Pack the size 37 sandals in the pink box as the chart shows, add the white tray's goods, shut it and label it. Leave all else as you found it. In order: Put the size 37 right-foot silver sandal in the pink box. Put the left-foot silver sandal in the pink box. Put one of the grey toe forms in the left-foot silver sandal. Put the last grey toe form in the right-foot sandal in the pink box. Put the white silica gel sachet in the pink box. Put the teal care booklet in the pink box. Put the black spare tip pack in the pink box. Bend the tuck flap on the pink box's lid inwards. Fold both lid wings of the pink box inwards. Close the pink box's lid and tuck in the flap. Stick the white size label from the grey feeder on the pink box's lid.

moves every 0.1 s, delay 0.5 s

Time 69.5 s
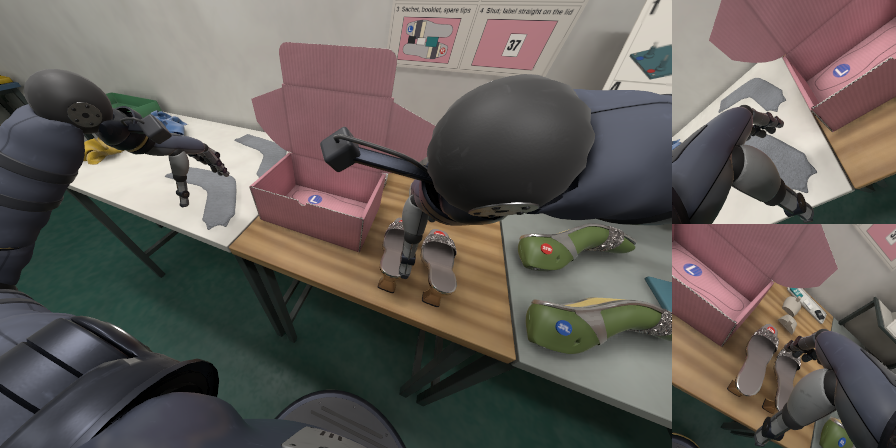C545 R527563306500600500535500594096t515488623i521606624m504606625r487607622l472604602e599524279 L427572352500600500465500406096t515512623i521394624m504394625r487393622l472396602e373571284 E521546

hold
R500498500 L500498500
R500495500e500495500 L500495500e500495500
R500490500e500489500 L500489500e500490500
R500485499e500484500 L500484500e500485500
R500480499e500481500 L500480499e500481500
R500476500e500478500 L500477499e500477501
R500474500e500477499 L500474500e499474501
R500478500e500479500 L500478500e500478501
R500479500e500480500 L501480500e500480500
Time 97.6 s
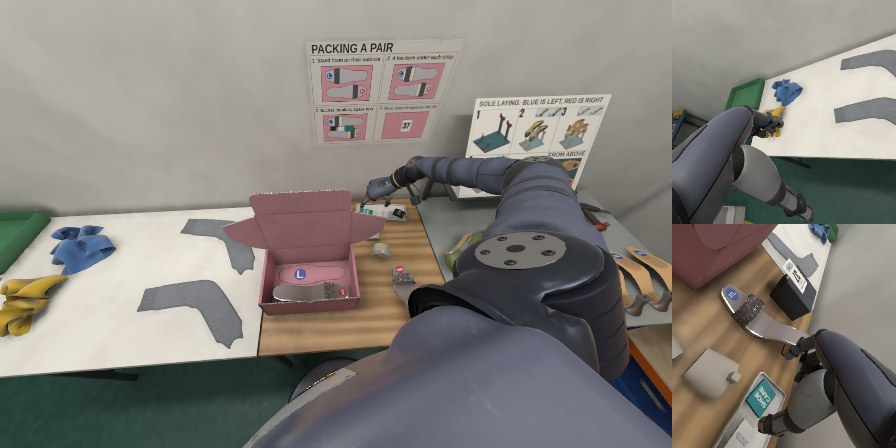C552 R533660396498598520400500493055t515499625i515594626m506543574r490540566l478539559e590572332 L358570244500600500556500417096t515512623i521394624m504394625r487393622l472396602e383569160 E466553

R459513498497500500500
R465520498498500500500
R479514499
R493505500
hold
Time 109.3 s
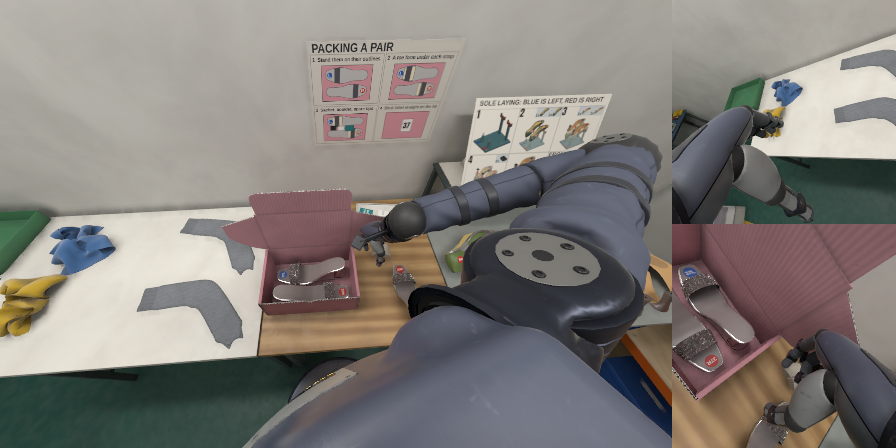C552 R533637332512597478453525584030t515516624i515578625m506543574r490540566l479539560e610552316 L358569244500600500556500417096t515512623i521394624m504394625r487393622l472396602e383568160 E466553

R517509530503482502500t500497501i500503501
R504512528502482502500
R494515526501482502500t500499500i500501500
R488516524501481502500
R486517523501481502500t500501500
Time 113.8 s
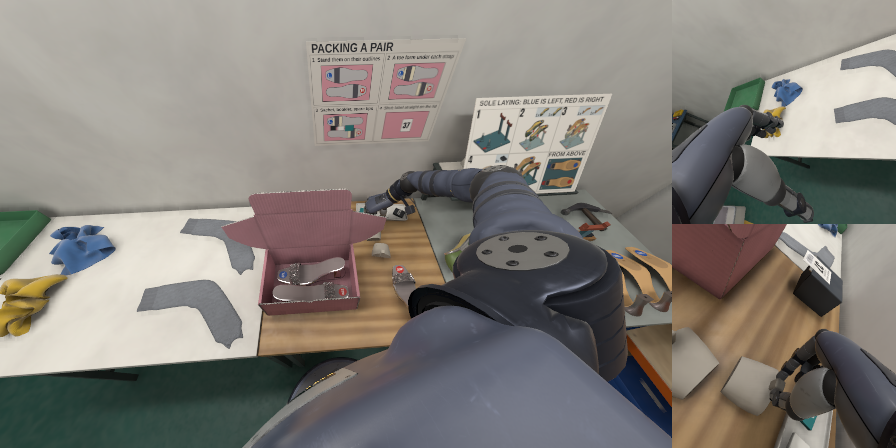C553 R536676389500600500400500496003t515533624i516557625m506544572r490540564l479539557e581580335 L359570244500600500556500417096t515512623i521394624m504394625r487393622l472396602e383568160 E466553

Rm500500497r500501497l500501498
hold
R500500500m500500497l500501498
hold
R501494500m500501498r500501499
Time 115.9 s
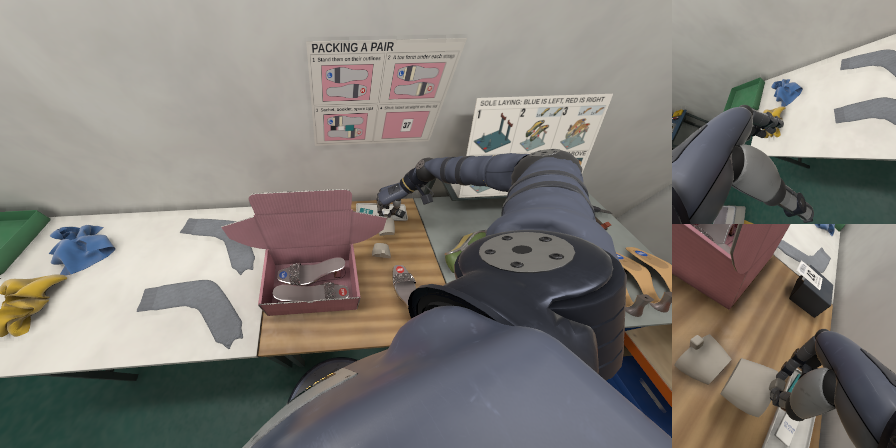C553 R550658379511599496401511505003t515533624i516557625m507545563r490542556l478542551e600562327 L359570244500600500556500417096t515512623i521394624m504394625r487393622l472396602e383568160 E466553

R499486470497518498500
R498485470497518498500
R498485471496518497500
R498486471496519497500
R496487471497519497500e508491483
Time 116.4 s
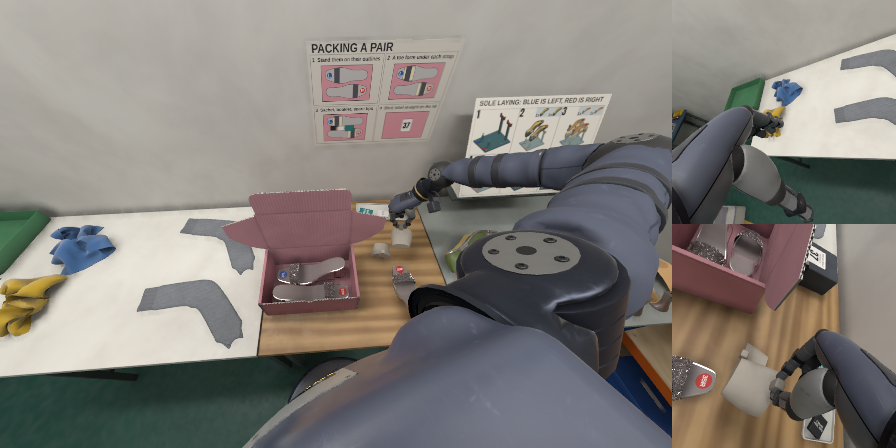C553 R554650362520597486408524530003t515533624i516557625m507545563r490542556l478542551e611550315 L359570244500600500556500417096t515512623i521394624m504394625r487393622l472396602e383568160 E466553

R492487472498518497500
R484488474500518496500
R475490477502517495500
R463492482504516494500
R454495488507515493500
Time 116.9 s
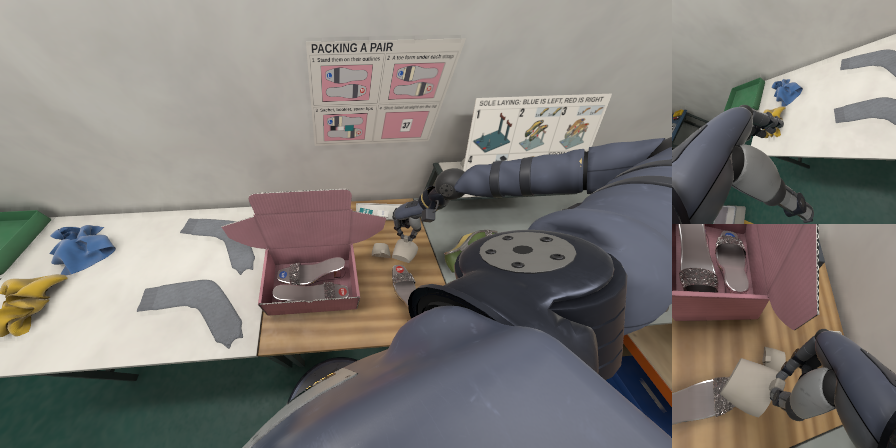C552 R553642345518595474425530558003t515533624i516557625m507545563r490542556l478542551e616542306 L359570244500600500556500417096t515512623i521394624m504394625r487393622l472396602e383568160 E466553

R448497493509513493500
R446498496509511493500
R446500497509510493500e437545556
R446501498510510493500
R446503500511510492500
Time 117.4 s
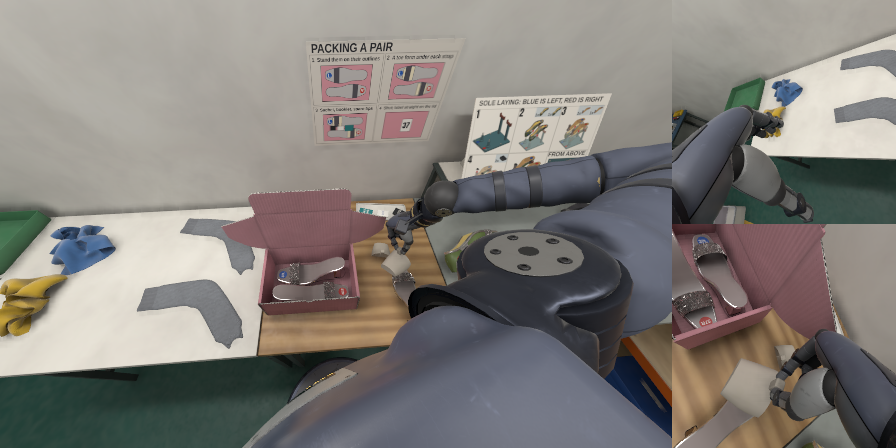C552 R537636333519595474452532582003t515533624i516557625m507545563r490542556l478542551e612548313 L358569244500600500556500417096t515512623i521394624m504394625r487393622l472396602e383568160 E466553

R446506501511510491500
R447510505512509491500
R449514508512509491500e416519509
R452519509512508491500e419503506
R455524510512507491500e423495500
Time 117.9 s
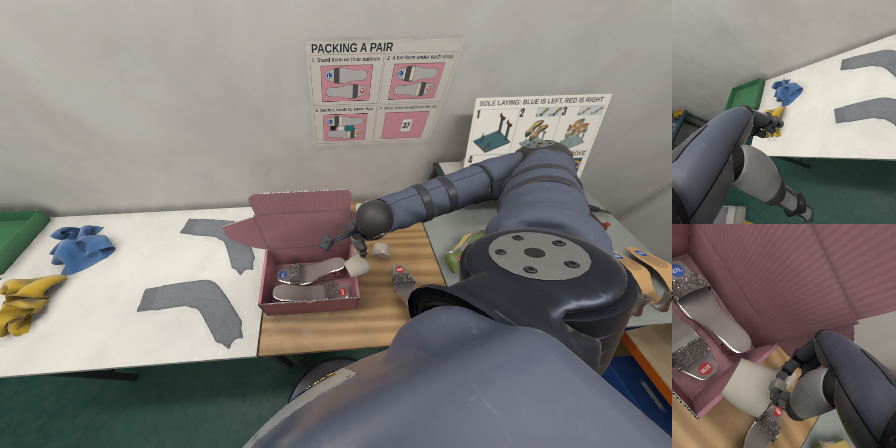C553 R511636331525596486471522593003t515533624i516557625m507545563r490542556l478542551e578572340 L358570244500600500556500417096t515512623i521394624m504394625r487393622l472396602e383568160 E466553

R466533509509506494500e438494495
R483543505505503497500e462502492
R496538502e484509493
R502519500
R502504500
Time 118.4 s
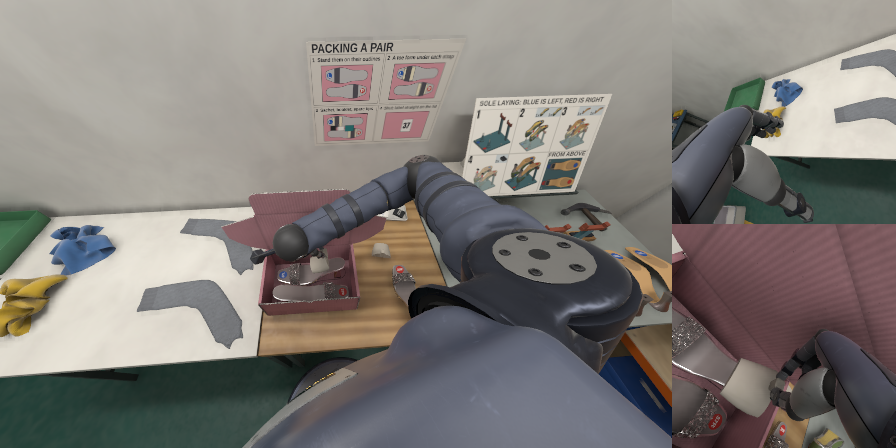C553 R484644336540591501490504599003t515533624i516557625m507545563r490542556l478542551e533580345 L359570244500600500556500417096t515512623i521394624m504394625r487393622l472396602e383568160 E466553

hold
hold
hold
R500513500
R500524501500501501500
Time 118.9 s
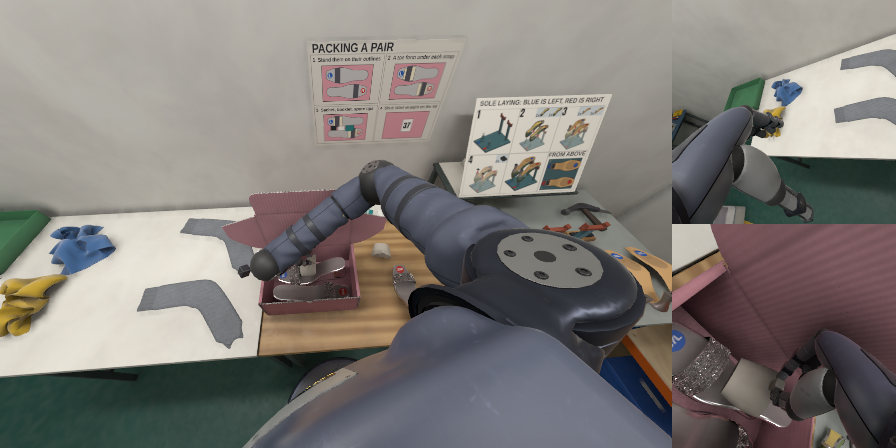C553 R477659338545589505494497600003t515533624i516557625m507545563r490542556l478542551e523582342 L358569244500600500556500417096t515512623i521394624m504394625r487393622l472396602e383568160 E466553

R498521501500501506500
R496512500499500511500
R496508500499500515500
R497506500499500517500
R498506499499500517500e521499504
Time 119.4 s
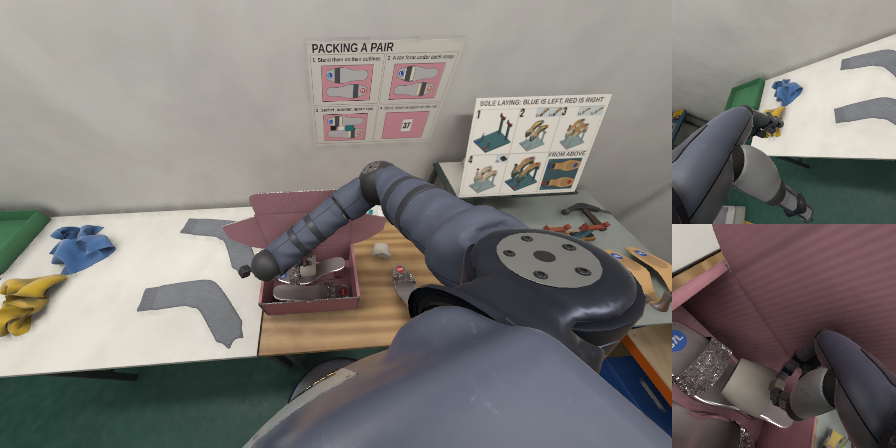C552 R477663338545589505494498600003t515533624i516557625m507545563r490542556l478542551e523585341 L359570244500600500556500417096t515512623i521394624m504394625r487393622l472396602e383568160 E466553

R497506500499500517500
R495506500499500516500
R493506499499500514500
R491504499499500510500
R490502499499500505500t501509498i502490497r500501500
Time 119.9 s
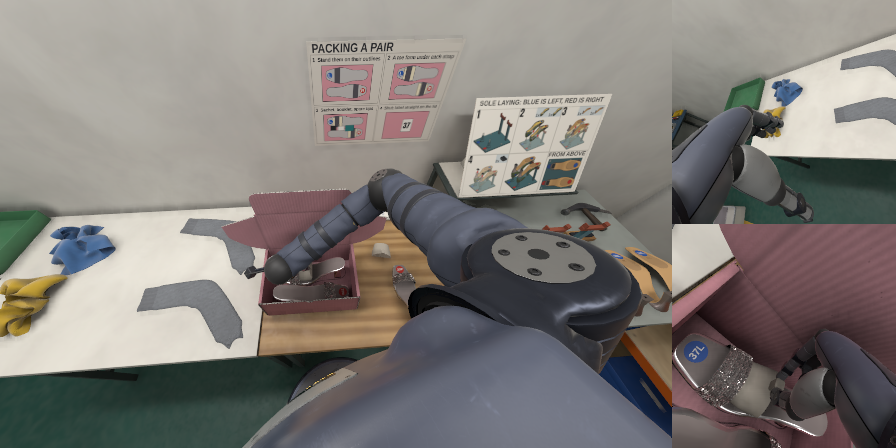C552 R474670338519598503495498600003t515533624i516557625m507545563r490542556l478542551e531586342 L358570244500600500556500417096t515512623i521394624m504394625r487393622l472396602e383568160 E466553

R494501500500500502500t500503499i500497499r500501500
Rt500499500i500501500r500499500
R500500500t500498500i499502500r500499500
Rt500497500i499503500
Rt500496500i499504500
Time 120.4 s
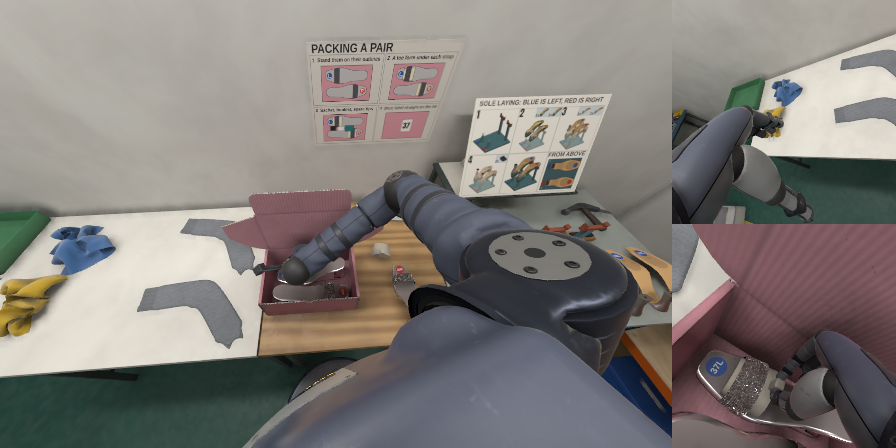C552 R470672338498600501496499600003t515533624i516557626m507545563r490542556l478542551e537588341 L358570244500600500556500417096t515512623i521394624m504394625r487393622l472396602e383569160 E466553

Rt500494500i499509500m500499505r500500503l500498504
Rt500497500m500499504r500499503l500499503
Rm500499507r500499507l501498506
Rm500500504l501500503
Rm500501504l500500503
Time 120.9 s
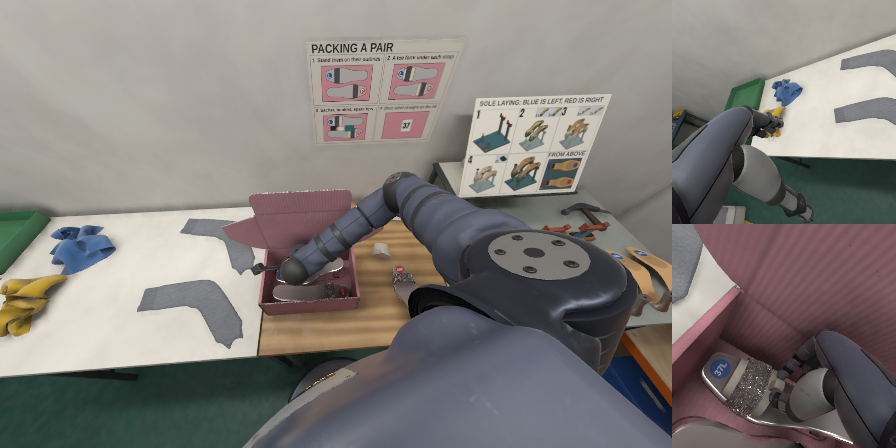C552 R469673338497600502496498600009t515529624i515560626m507545563r490542556l478542551e537589341 L359570244500600500556500417096t515512623i521394624m504394625r487393622l472396602e383569160 E466553

R500500500m499501503r500500502l500500502
Rr500500502
Rm500500502r500500502
Rl501500501
R500498500m500500502
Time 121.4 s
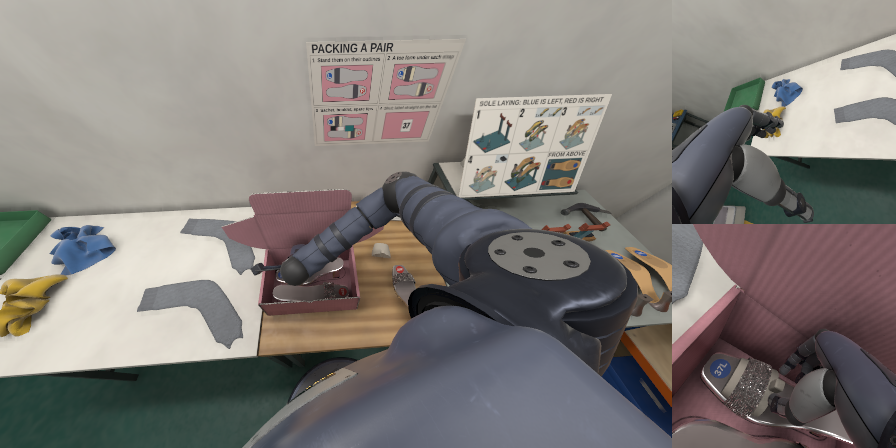C552 R469673338498600501496498600016t515526624i515569626m507544570r490541563l478540557e537589341 L359570244500600500556500417096t515512623i521394624m504394625r487393622l472396602e383569160 E466553

R500485500l500499501
R501470499l500499501e504484508
R503459497e506478511
R508455494499499500500t500499500e511477511
R523464494498497498500
R539477495496494497500
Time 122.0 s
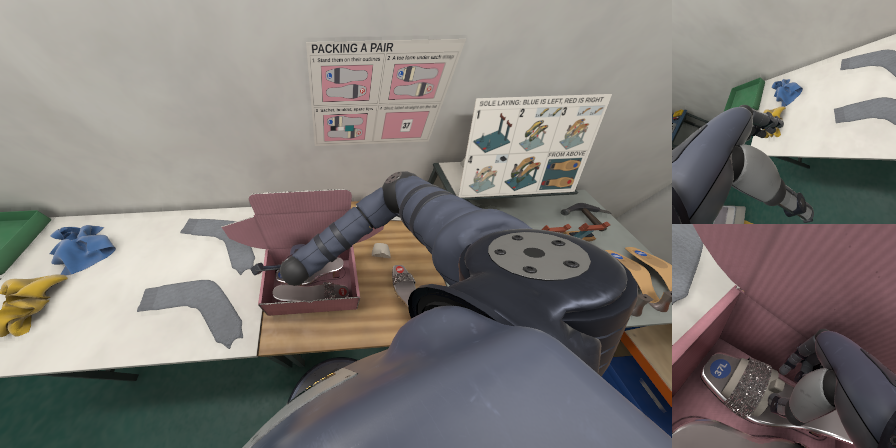C553 R469670338498600501496498600016t515526624i515569626m506544574r490541566l479540559e537588342 L359570244500600500556500417096t515512623i521394624m504394625r487393622l472396602e383569160 E466553

R549487496495493496500
R552491497496493496500e552480498
R553494497496493496500e553480493
R552494496495493496500e555479488
R551494496495493496500e557479482
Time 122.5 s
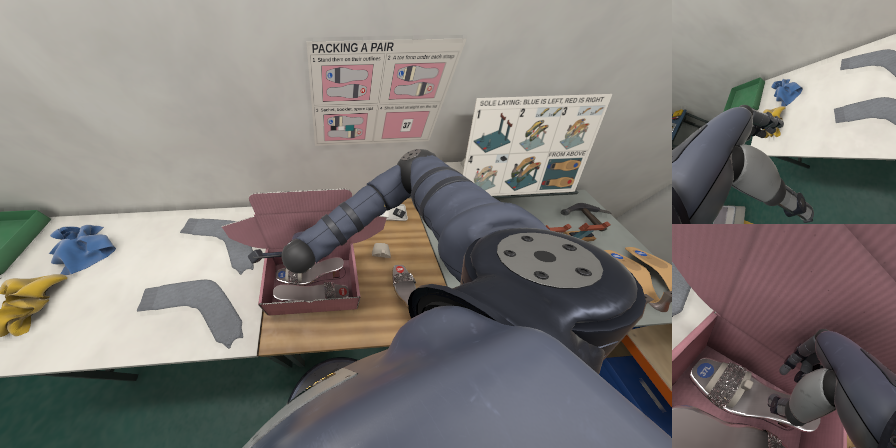C552 R481650335500600498489502599016t515525624i515569626m506544574r490541566l478539560e549576347 L359570244500600500556500417096t515512623i521394624m504394625r487393622l472396602e384568160 E466553

R551494497495493496500t500499500i500500499e557478476
R552494498495493496500
R552495498495491497500i500501500
R549497500494488497500
R546499502493486497500
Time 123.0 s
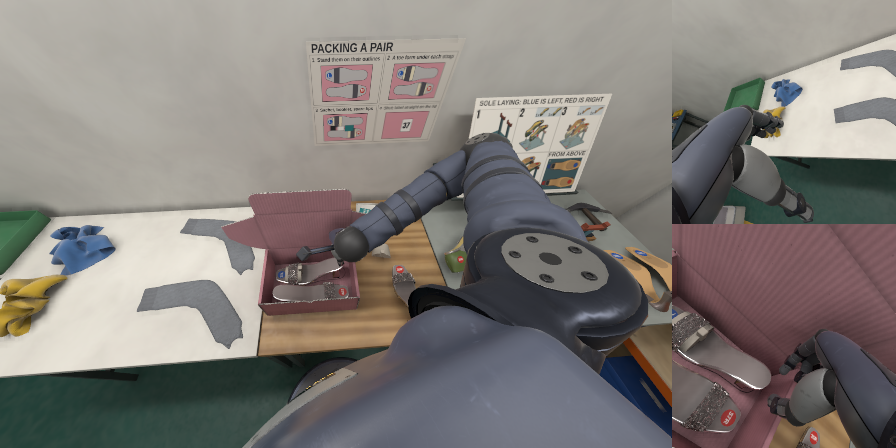C553 R507647333507599491478511597017t515525624i515569626m506544574r490541566l478539560e578565341 L359570244500600500556500417096t515512623i521394624m504394625r487393622l472396602e383568160 E466553

R537502504493484498500
R528503506493483500500t500499500
R521505509493483500500
R517506510494483500500i500501500
R515506509494483501500
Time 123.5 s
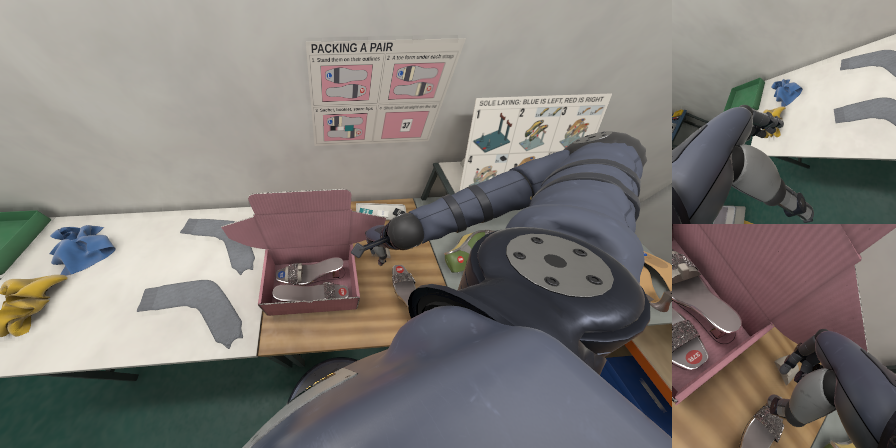C552 R534645332516597483461523589018t515524624i515569625m506544574r490541566l478539560e608554319 L358569244500600500556500417096t515512623i521394624m504394625r487393622l472396602e383568160 E466553

R515506508493483501500
R515506509493483501500m500499500
R515507509494483500500
R515507508494482500500
R515506508494482501500t501499500i500501500
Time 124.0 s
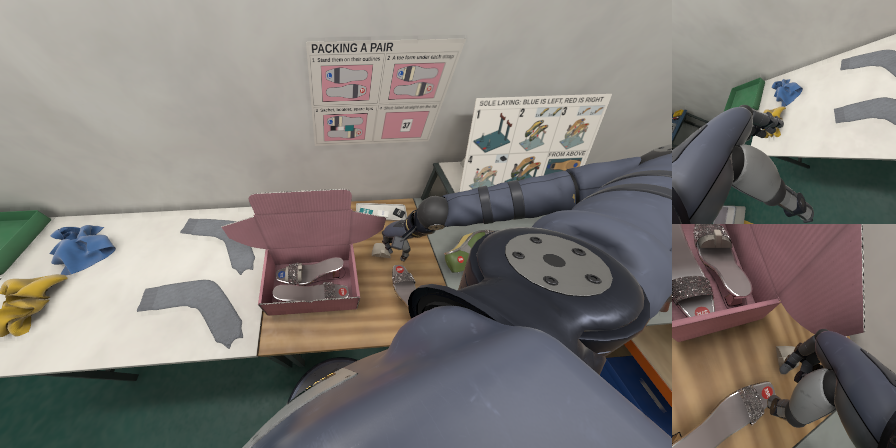C553 R547647336523594476433533566019t515524624i515570626m506544574r490541566l478539560e615549308 L359570244500600500556500417096t515512623i521394624m504394625r487393622l472396602e383568160 E466553

R515506509494483502500
R513507509495483503500t500499500
R508509510497484506500
R503511512500486510500
R497512512504491514500
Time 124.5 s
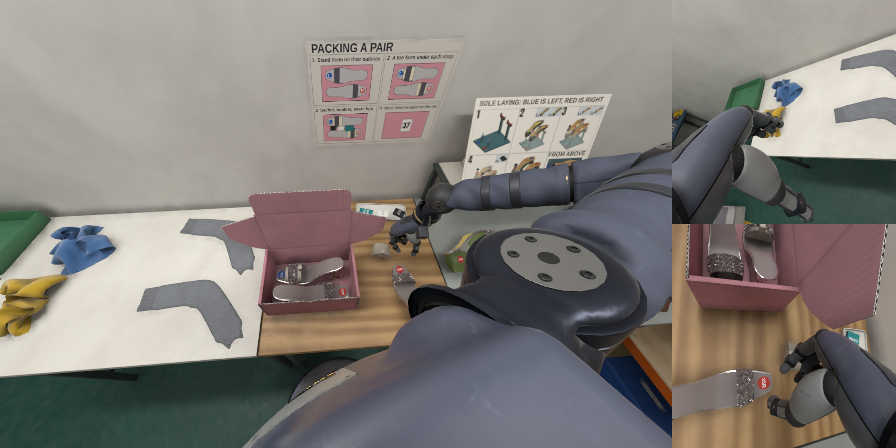C553 R556651341530592474415538537019t515523624i515571626m506543574r490541566l478539560e614549310 L359570244500600500556500417096t515512623i521394624m504394625r487393622l472396602e383568160 E466553

R494513511506495516500
R491513511507497517500
R489515512507498516500
R482524515506498511500
R477531516504499506500
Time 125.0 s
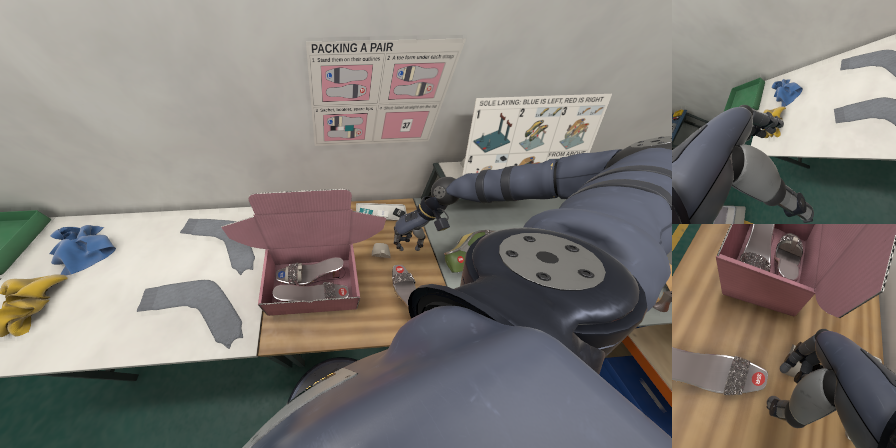C553 R557657347519596480404522516020t515523624i515571626m506543574r490541566l478539560e612551314 L359570244500600500556500417096t515512623i521394624m504394625r487393622l472396602e383568160 E466553

R483522510
R493508503501500501500
hold
R501498499
R499500500
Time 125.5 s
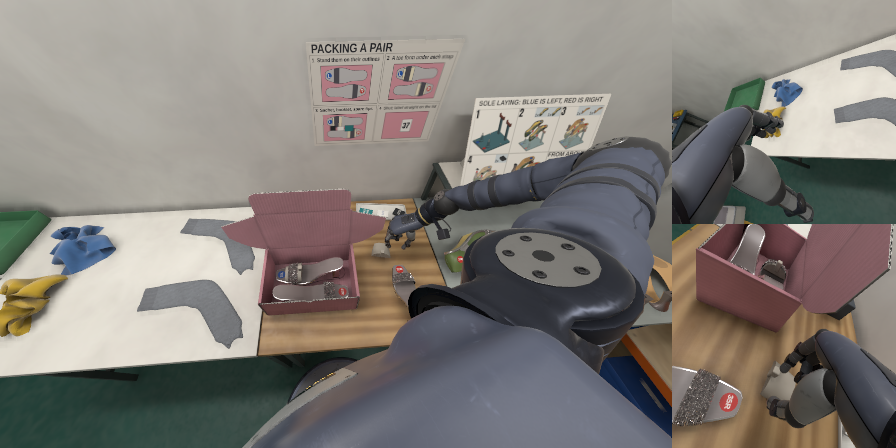C553 R548669355499599489401501513020t515522624i515571626m506543574r490541566l478539560e604557323 L359570244500600500556500417096t515512623i521394624m504394625r487393622l472396602e383568160 E466553

R490507500
R482513500499501500500e491512507
R486516500e492514505
R495514499e495512502
R499508499e498507500
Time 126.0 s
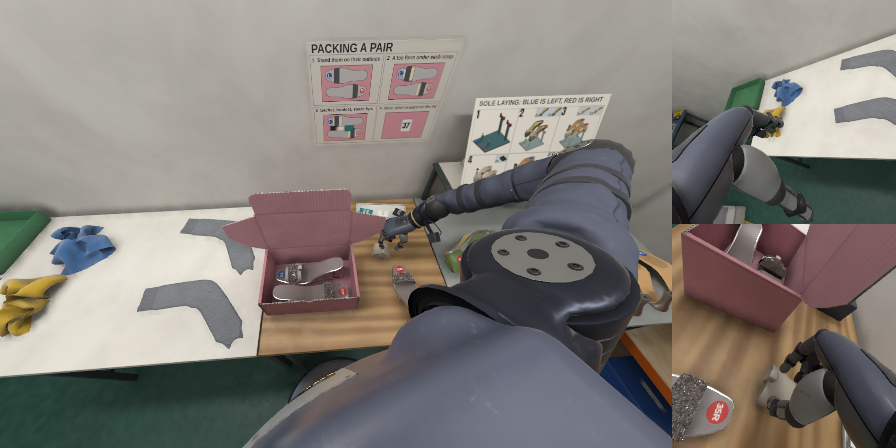C552 R547670356499600490401500513020t515522624i515571626m506543574r490541566l478539560e602559325 L358569244500600500556500417096t515512623i521394624m504394625r487393622l472396602e383568160 E466553

hold
hold
Rt500504500i500495500
hold
Rt500504500i500494500
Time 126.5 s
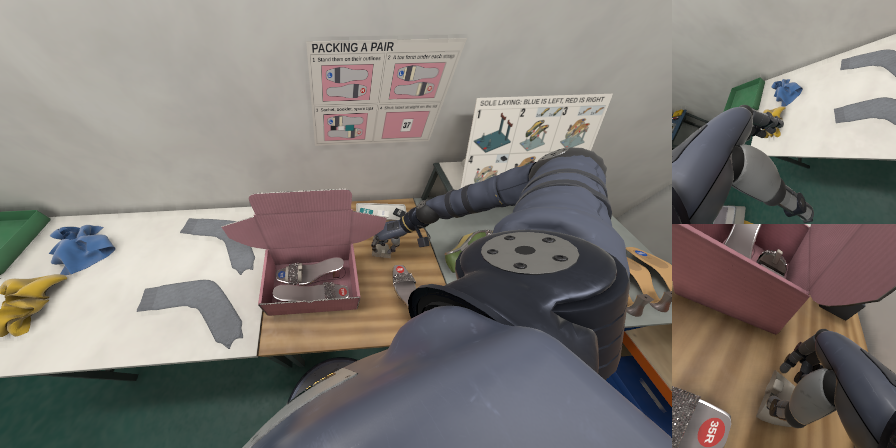C552 R542676355499599489401500514020t515522624i515571626m506543574r490541566l478539560e599565327 L358569244500600500556500417096t515512623i521394624m504394625r487393622l472396602e383568160 E466553

Rt500503500i500494500
Rt500503500i500494500
Rt500503501i500494500
Rt500504500i501494500
Rt500504500i501494500
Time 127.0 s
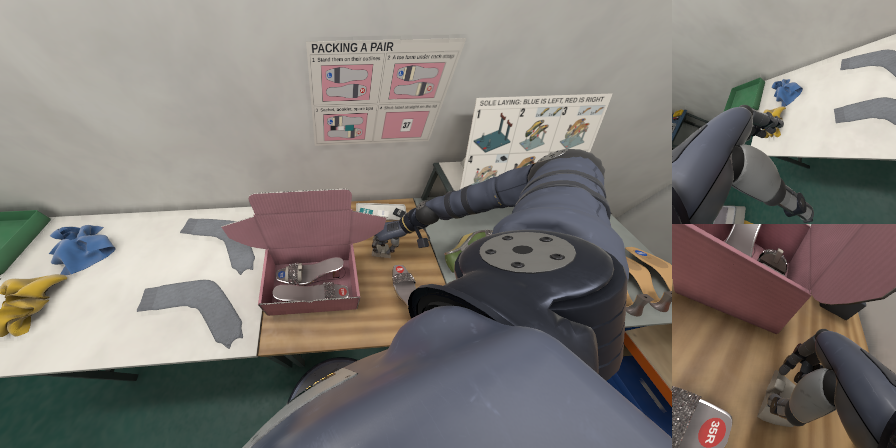C553 R542676355499599489401500514014t515526624i515566626m506543574r490541566l478539560e599565327 L359569244500600500556500417096t515512623i521394624m504394625r487393622l472396602e383568160 E466553

Rt500506500i501494500
Rt500501500i500497499
Rt500506498i501493497m500500499l500500499
Rt501511496i502489495m500500497r500500497l501500497
Rt501514495i502487495
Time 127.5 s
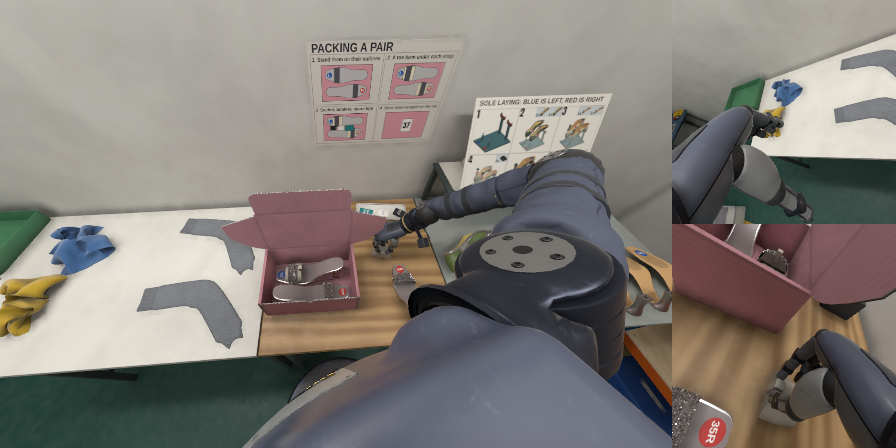C553 R542676355499599489401500514005t515531625i516558626m506543574r490541566l478539560e599565327 L359569244500600500556500417096t515512623i521394624m504394625r487393622l472396602e383568160 E466553

Rt501513496m500500497r500500497l501501497
Rt501513496m500500497r500500497l501501497
Rm500500497
Rm500500497r500500497l500500498
R501498500
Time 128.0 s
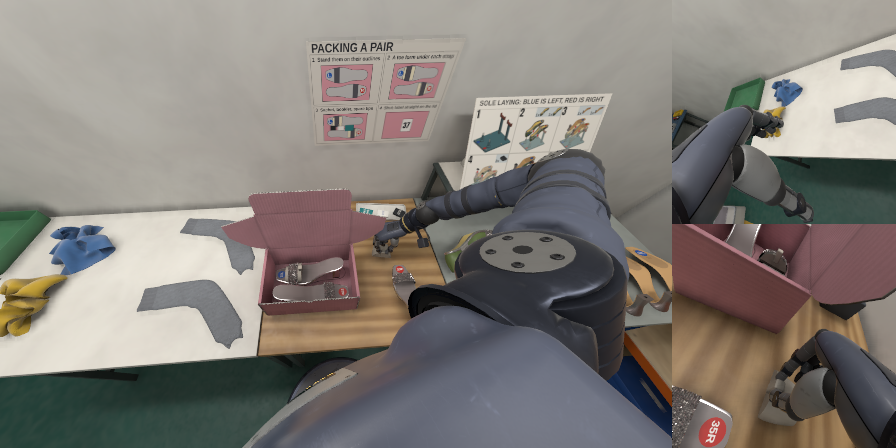C553 R542676355499599489401500514003t515532624i516556625m506543572r490541563l479539557e599565327 L359569244500600500556500417096t515512623i521394624m504394625r487393622l472396602e383568160 E466553

R505489498m500500497r500501497l500500498
R511478495
R522472491m500500497r500501498l500501498
R529472487
R521482491m500501498r500501498l500501499
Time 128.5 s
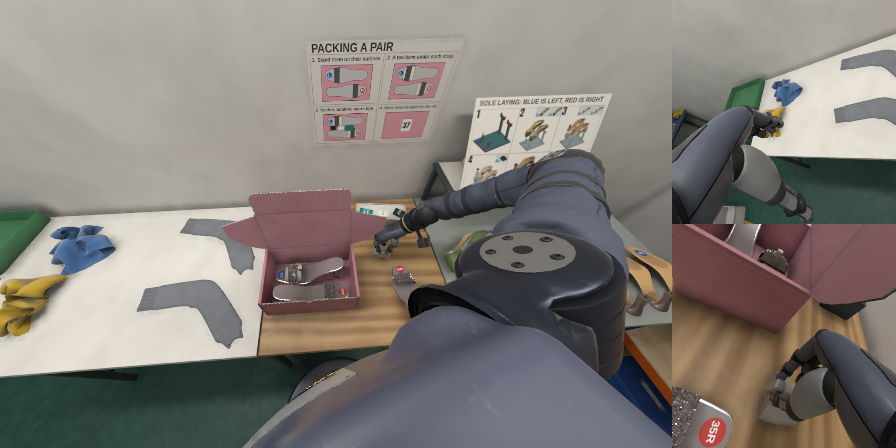C553 R542676355499599489401500514003t515532624i516556625m506544568r490541560l479540554e599565327 L359569244500600500556500417096t515512623i521394624m504394625r487393622l472396602e383568160 E466553

hold
hold
R499501501500500500500
hold
hold
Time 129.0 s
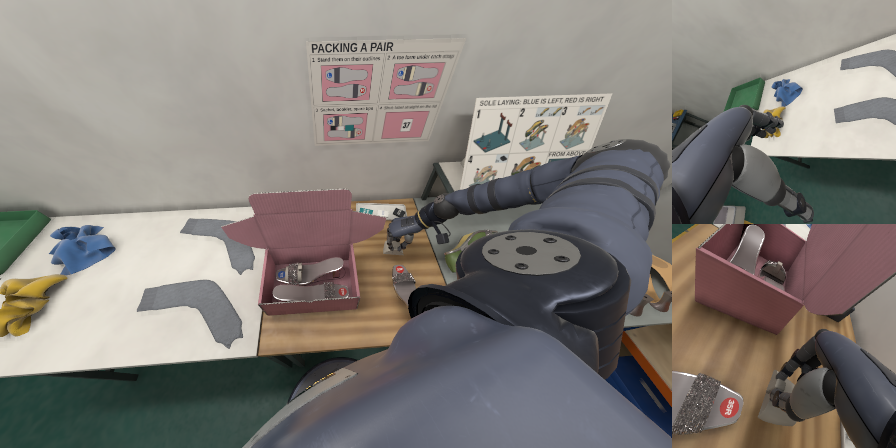C552 R552664351499599490401500514003t515532624i516556625m506544564r490542557l478541551e608555319 L358569244500600500556500417096t515512623i521394624m504394625r487393622l472396602e383568160 E466553

hold
hold
R504491495499506495500
R509482489498512491500
R510478485498514490500
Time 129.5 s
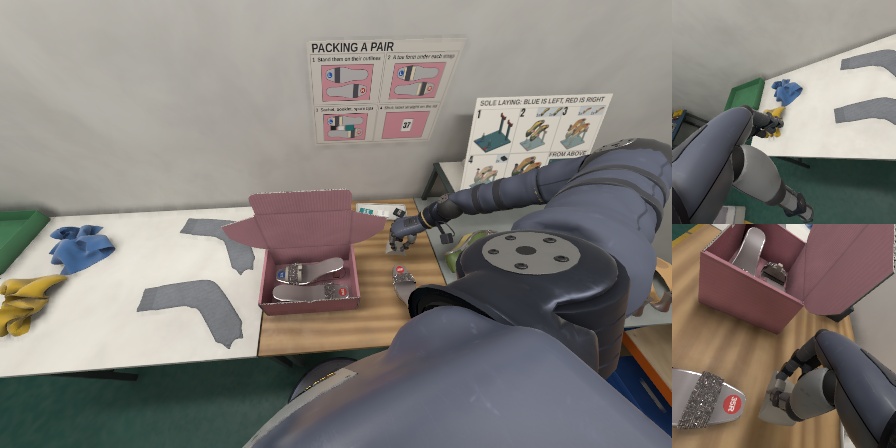C553 R552664351499599490401500514004t515532624i516556625m506545564r490542556l478541551e609554318 L359569244500600500556500417096t515512623i521394624m504394625r487393622l472396602e383568160 E466553

R510479484498514490500
R509479486498515489500e506476487
R509479487497515489500
R507480487497515490500
R503480488498516492500
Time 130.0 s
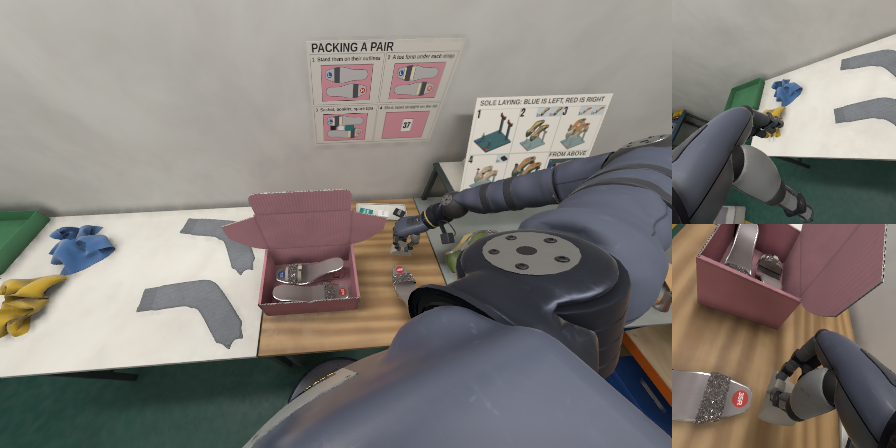C553 R555658346507599487405511528004t515532624i516556625m506545564r490542556l478541551e613548312 L359569244500600500556500417096t515512623i521394624m504394625r487393622l472396602e383568160 E466553

R495482488498517495500
R485484489498517498500
R474487491498517503500
R466491493499517506500
R462493493499516508500
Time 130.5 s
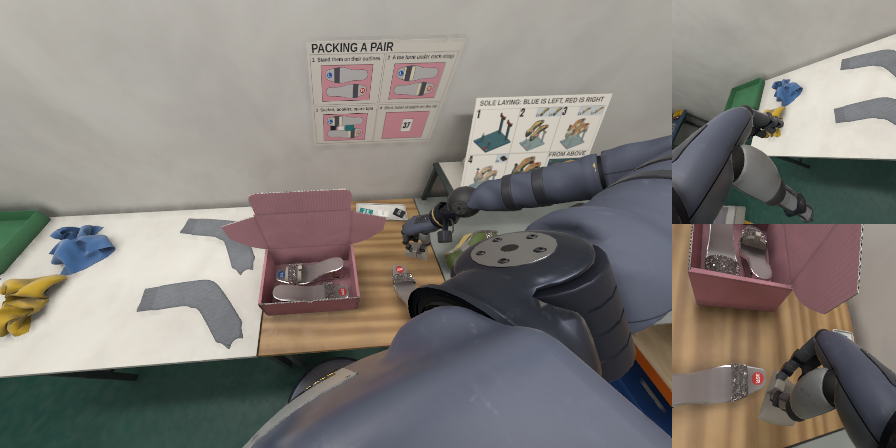C553 R560646339521596479420529552004t515532624i516556625m506545564r490542556l478541551e616537305 L359569244500600500556500417096t515512623i521394624m504394625r487393622l472396602e383568160 E466553

R461493493500516509500
R461493493500516509500t502513496m500500499r499501500l500501500
R461493493500516509500
R460494492500516510500
R459496492500516510500
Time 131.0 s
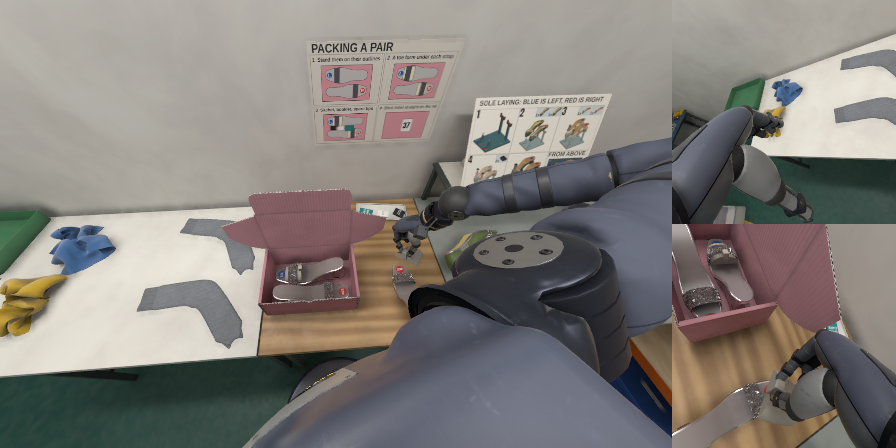C553 R545640334507596472438526574004t515532624i516556625m506545564r490542556l478541551e616539305 L359569244500600500556500417096t515512623i521394624m504394625r487393622l472396602e383568160 E466553

R457500490500515510500
R455504489501514511500
R454508487502513511500
R453510486502513511500e461542533
R453512485502512511500
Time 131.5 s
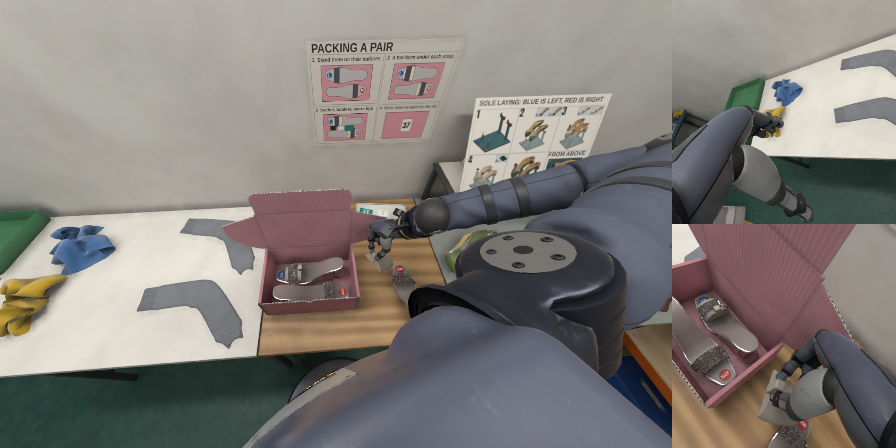C552 R522637330482595474458517589003t515532624i516556625m506545563r490543556l478542551e612549314 L359569244500600500556500417096t515512623i521394624m504394625r487393622l472396602e383568160 E466553

R453513485503511511500
R456518485502511511500
R462524487502510510500
R477536492501506506500e470536496
R491543497e483523494
